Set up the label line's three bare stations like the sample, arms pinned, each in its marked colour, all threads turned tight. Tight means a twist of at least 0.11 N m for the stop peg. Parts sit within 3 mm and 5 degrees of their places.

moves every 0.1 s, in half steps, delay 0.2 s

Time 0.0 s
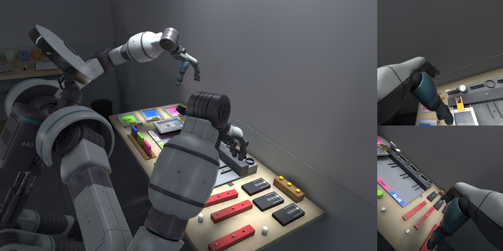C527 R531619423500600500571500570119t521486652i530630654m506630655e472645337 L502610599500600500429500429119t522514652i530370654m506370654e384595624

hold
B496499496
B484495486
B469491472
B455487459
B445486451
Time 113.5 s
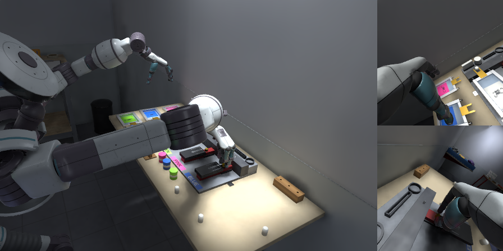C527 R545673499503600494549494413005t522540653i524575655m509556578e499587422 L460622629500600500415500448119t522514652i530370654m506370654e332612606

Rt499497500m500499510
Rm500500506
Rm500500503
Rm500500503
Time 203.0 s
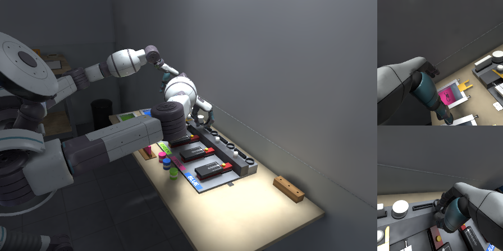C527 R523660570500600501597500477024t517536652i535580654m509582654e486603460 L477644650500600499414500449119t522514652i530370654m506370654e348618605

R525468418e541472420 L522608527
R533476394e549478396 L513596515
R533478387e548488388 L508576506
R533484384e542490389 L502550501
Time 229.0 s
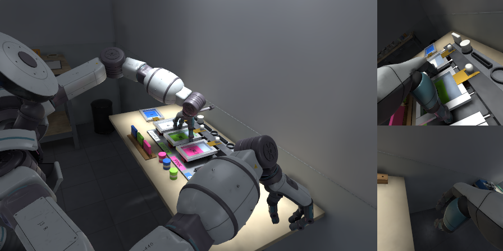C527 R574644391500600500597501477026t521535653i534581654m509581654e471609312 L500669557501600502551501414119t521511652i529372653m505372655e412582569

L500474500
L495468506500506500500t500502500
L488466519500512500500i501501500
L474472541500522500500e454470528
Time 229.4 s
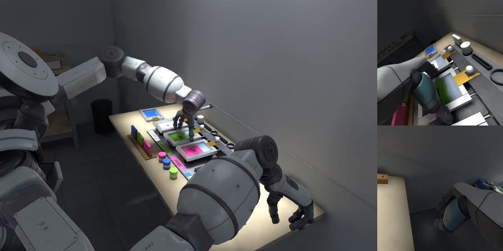C527 R574644391499600500597501477026t521535653i534581654m509581654e471609312 L500667557501600501551501414119t522514651i529369653m505370655e411581569

L462480559500530500500i500501501
L454488570500538500500
L450492575501540498500m501500500e407486560
L449496577501540498500t500499500e404490557
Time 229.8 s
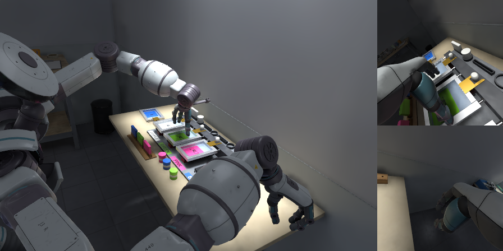C527 R574644391499600500597501477026t521535653i534581654m509581654e471609312 L495661564501600502538501408119t522515652i530370653m505370655e402576574

L451496574500538500500e401510560
L451498574500538500500e397534565
L452500576500538500500e394536560
L451500578500540500500e389544556
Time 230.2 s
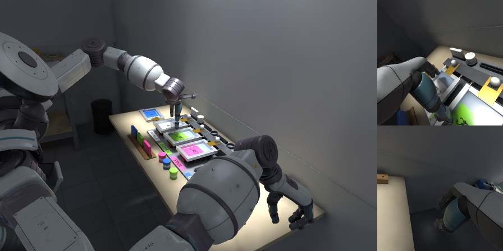C527 R574644391500600500597501477026t521535653i534581654m509581654e471609312 L487660578501600502514502401119t522514652i530370653m506370655e383575586

L450500575501540498500e386548551
L450502575501538498500
L452500576501538498500
L452504576500538500500
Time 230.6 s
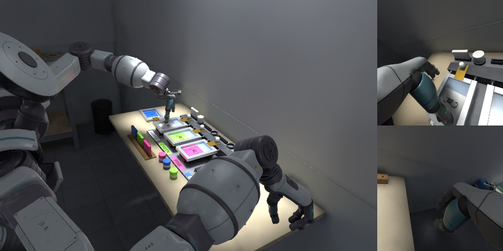C527 R574644391499600500597501477026t521535653i534581654m509581654e471609312 L476660595501600502483502402119t522514652i530370653m506370655e361584598

L452504576498540499500e394526517
L452506576498540499500
L452506576500538497500
L452508576500538497500e408550508
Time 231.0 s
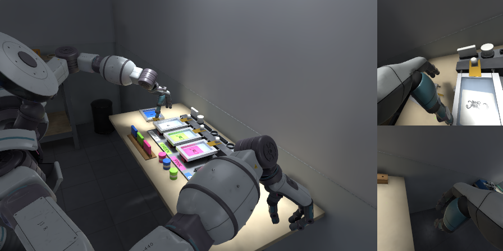C527 R574644391500600500597501477026t521535653i534581654m509581654e471609311 L466660610501600502457502410119t522514652i530370653m506370655e340590603

L452512576500538500500e418554505
L453518575500538500500e426548501
L454522573498538499500e438536498
L456532567498538499500e445528496
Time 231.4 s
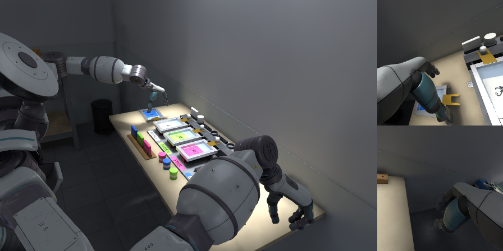C527 R574644391500600500597501477026t521535653i534581654m509581654e471609312 L456662625501600501434502425119t522514652i530370653m506370655e322599604

L460540562501538498500e460526497
L472548544501532498500e474522498
L485544526498524499500
L496530509500514500500
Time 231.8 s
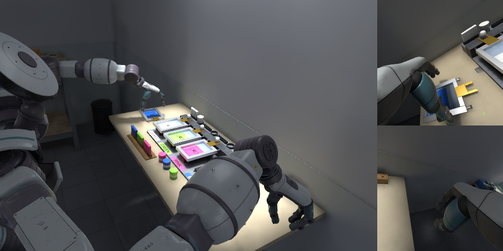C527 R574644391499600500597501477026t521535653i534581654m509581654e471609312 L447668639501600501416502446119t522514652i530370653m506370655e311605604

L500510503500506500500
hold
hold
hold
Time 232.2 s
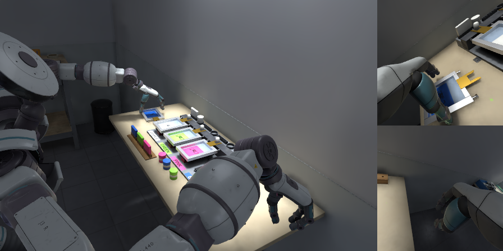C527 R574644391500600500597501477026t521535653i534581654m509581654e471609312 L445674642502600501410502457119t522514652i529370653m506370655e310607604

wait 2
L500502500
L500514500
L500526503
L500532503
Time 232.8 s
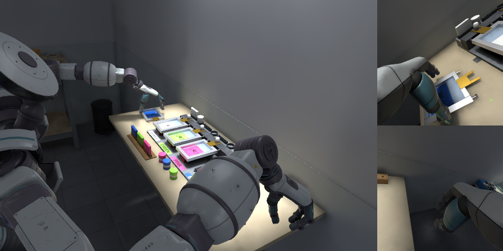C527 R574644391500600500597501477026t521535653i534581654m509581654e471609312 L445674642502600501410502456119t522514652i529370653m506370655e310607604

L502530501
L500528500
L500524500
hold
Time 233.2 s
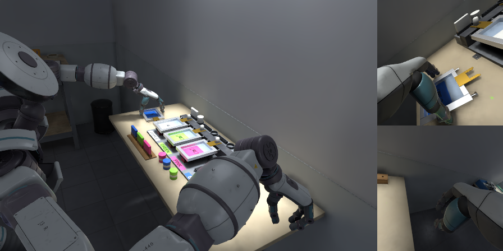C527 R574644391500600500597501477026t521535653i534581654m509581654e471609312 L445680642502600501410502456119t522514652i529370653m506370655e311609604

L500506500
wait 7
Lt500491502i500506501m500503500
Lt500489502i500508501m500505500
Lt500495501i500502501
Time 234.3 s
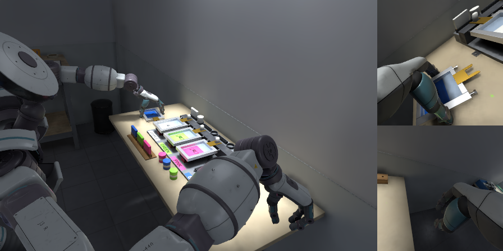C527 R574644391500600500597501477026t521535653i534581654m509581654e471609312 L445683642502600501410502456119t522514652i529370653m506370655e311610604

Lt500496501i500502501m499500500
Lt500485503i500511503m500503501
Lt500473504i500520504m500508501
Lt501461503i500525503m500511501
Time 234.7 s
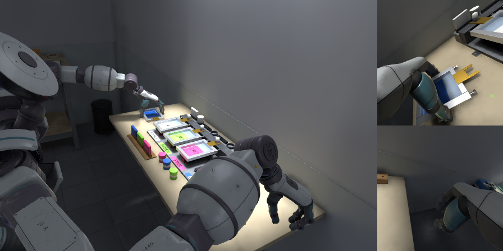C527 R574644391500600500597501477026t521535653i534581654m509581654e471609312 L445683642502600501410502456118t522511652i530371654m506372654e311610604

hold
hold
L501500498
L501490498500498500500m500511501
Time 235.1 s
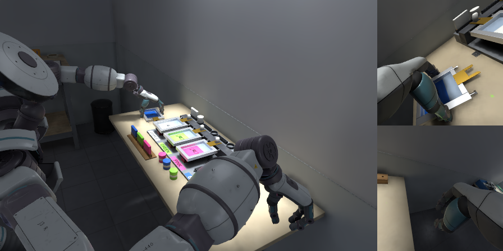C527 R574644391500600500597501477026t521535653i534581654m509581654e471609312 L445683642502600501410502456115t521510652i530374655m506374655e311610604

L501470498500494500500
L504442491500488500500e497480498
L514416475500482500500e504472498
L525404454500474500500e511466498
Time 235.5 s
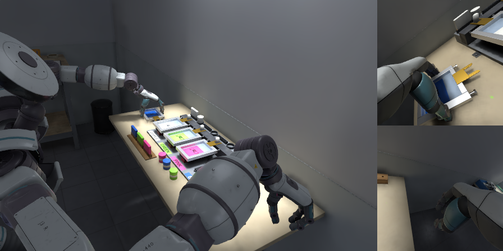C527 R574644391499600500597501477026t521535653i534581654m509581654e471609312 L445681642501600501411501455115t521509653i530374654m506373655e311609604

L538414431500472500500e527468501
L547430415500470500500e544460501
L553448404500470500500e562460502
L556460400502470501500e570458501
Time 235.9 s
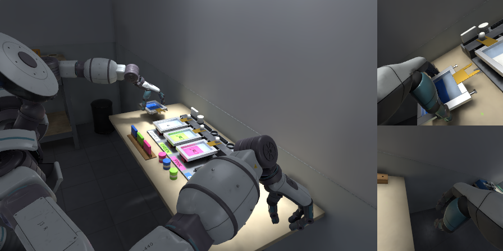C527 R574644391500600500597500477026t521535653i534581654m509581654e471609312 L450664634502600501419502441115t521509653i530374654m506373655e313603604

L558470398500470503500t502463503i499524504e584460499
L557478395500470503500e592458495
L558482394499472502500e600460491
L560486392500472500500e607460486
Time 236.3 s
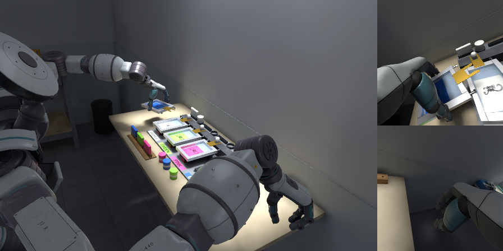C527 R574644391500600500597500477026t521535653i534581654m509581654e471609312 L460656615502600501434502425115t521509653i530374654m506373655e326595604

L558490394500470500500e614460479
L558494394500470503500e619464473
L558494394500470503500e622464465
L558496394500472503500e624472459
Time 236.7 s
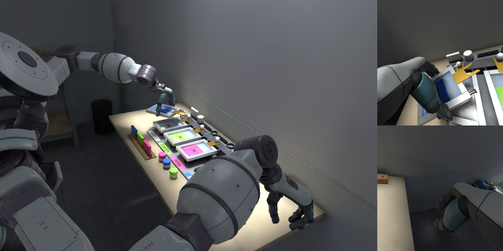C527 R574644391500600500597500477026t521535653i534581654m509581654e471609312 L472653593502600501451502413115t522509653i530373654m506373655e347587602

L558498394500472500500e622474452
L558502394500470500500e621480447
L558500394500470500500e623484438
L558500394500470503500e618490434
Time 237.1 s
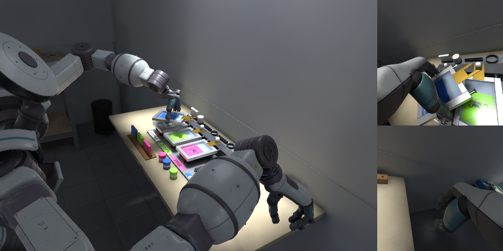C527 R574644391500600500597500477026t521535653i534581654m509581654e471609312 L482652575501600501468502405115t522509653i530373654m506373655e371582594

L557502395500472503500e617494426
L558504394499472502500e613500420
L557506392500472500500e606488410
L556506394500470500500e600470395
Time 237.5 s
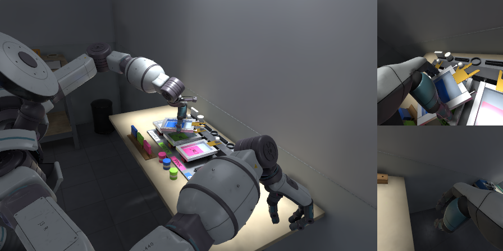C527 R574644391500600500597500477026t521535653i534581654m509581654e471609312 L496652551500600501491501400115t522509653i530373654m506373655e396579580

L557506395500470500500e594458380
L557506395500470500500e587476383
L557508395500472500500e586504387
L557510395500472500500e582526392
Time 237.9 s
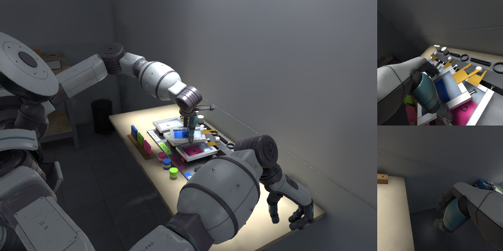C527 R574644391500600500597500477026t521535653i534581654m509581654e471609312 L506654532500600501510501400115t522509653i530373654m506373655e416575560

L559514396500472500500e580548395
L558518398500472500500e576582407
L555526401500472500500e570592405
L543536417500474500500e555572408
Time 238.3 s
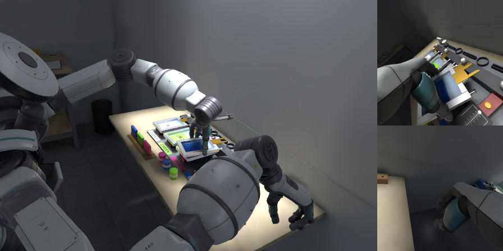C527 R574644391500600500597500477026t521535653i534581654m509581654e471609312 L519656508500600501533501405115t522509653i530373654m506373655e433579538

L528538446501482498500e533544434
L512532474501490498500e515526467
L503518492e507514488
L500504500e502502497
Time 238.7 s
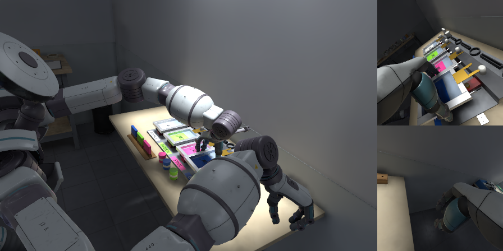C527 R574645391499600500597501477026t521535653i534581654m509581654e471609312 L528662492499600502549502413115t522509653i530373654m506373655e444594520

Le499496502
hold
hold
hold
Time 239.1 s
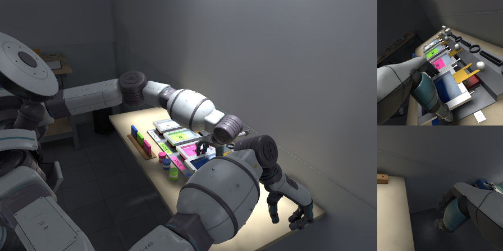C527 R574644391500600500597500477026t521535653i534581654m509581654e471609312 L529664491499600502550502413115t522509653i530373654m506373655e445595518

hold
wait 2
L500502500
L502506501499500502500
L503510502498498503500
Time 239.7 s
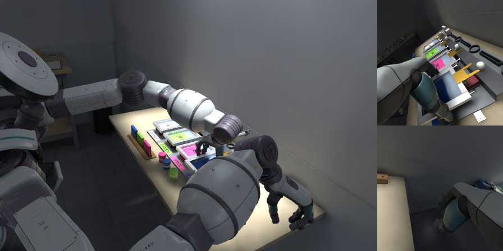C527 R574644391500600500597501477026t521535653i534581654m509581654e471608312 L529665491499600502550502413115t522509653i530373654m506373655e445595518

L504510501
L504510501499500502500
L504510501499500502500
L505510504499500502500
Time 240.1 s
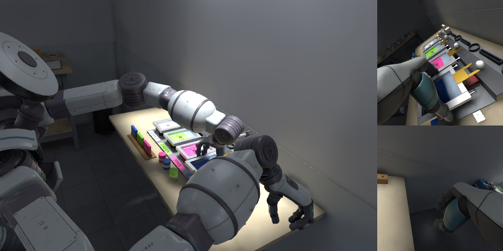C527 R574644391500600500597500477026t521535653i534581654m509581654e471608312 L529666491498600501551502414115t522509653i530373654m506373655e445597518

L506508505499500502500
L508504506
L511502506
L511500506
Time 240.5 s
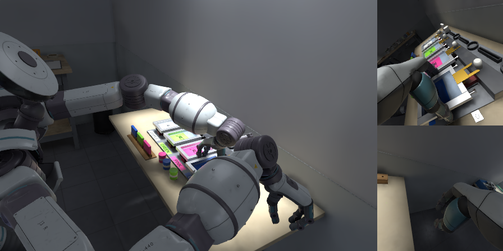C527 R574644391500600500597500477026t521535653i534581654m509581654e471608312 L530668491497600500551501414115t522509653i530373654m506373655e446598517

L511500506
L511500506
L511502506
L511502506
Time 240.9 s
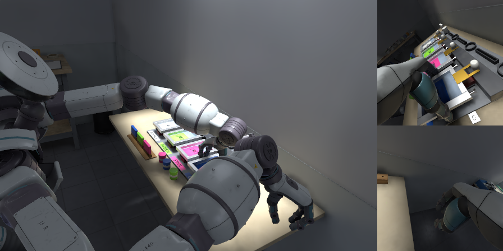C527 R574644391500600500597500477026t521535653i534581654m509581654e471608312 L532669493496600499551501414115t522509653i530373654m506373655e447600515

L511502506
L511500506
L508502503
hold
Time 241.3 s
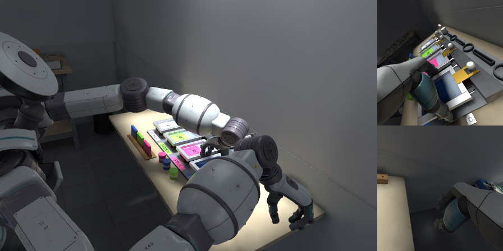C527 R574644391500600500597501477026t521535653i534581654m509581654e471608312 L535669494496600499551501414115t522509653i530373654m506373655e447601513

L502500501
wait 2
Lt501469503i500523504m500510501
Lt500486502i500510502m500505500
Lt500501500i500499500m500500501
Lm500499500
L500498500i500499500m500499500
L500494500t500499501m500499500
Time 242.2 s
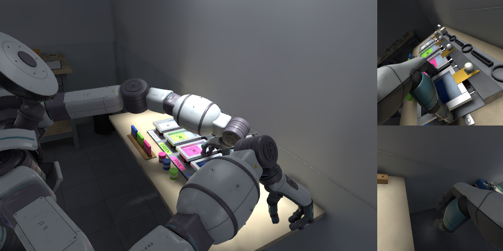C527 R574644391500600500597500477026t521535653i534581654m509581654e471608312 L536670495497600500551501414119t521511652i529371653m505372655e448601512

L500488500t501500500i500499500m500499500
L500480500t501503499i500497499
L500476500
Re500500500 L500476500t500503499i500499500e498480493
L500486500t500501500i500499500m500499500
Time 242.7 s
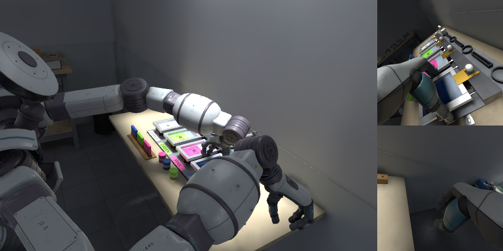C527 R574644391499600500597501477026t521535653i534581654m509581654e471608312 L536667495497600500551501414119t522512652i529369653m505371655e447600512

hold
hold
Li501500500
hold
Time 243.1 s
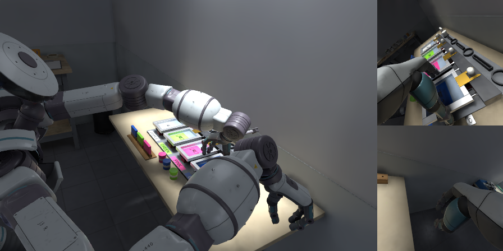C527 R574644391500600500597501477026t521535653i534581654m509581654e471609312 L536664495497600500551501414119t522515651i529369653m505370655e447597512

Lt500499500
L497498500t499498501i500501501m500501500
L486490505500508500500t499495501i500505500m500505499
L473482512500518500500t500492501i500508500m500508499
L452480524500528500500t500489501i500509500m500510500e467482596
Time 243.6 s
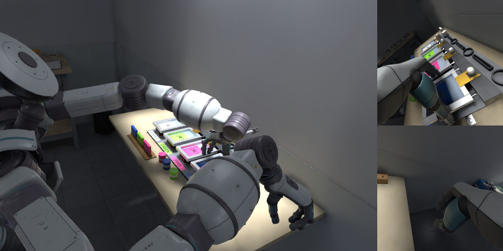C527 R574644391500600500597501477026t521535653i534581654m509581654e471609311 L535664495497600500550501414119t522514652i530373655m505371655e447597512

L434482530498534499500t500488501i500509500m500510501e456482617
L425488536497538500500i500510500m500511500e445470619
L421490535497540500500i500510500m500511500e440454605
L420492532499540502500t500498498i500510500m500511500e437456596
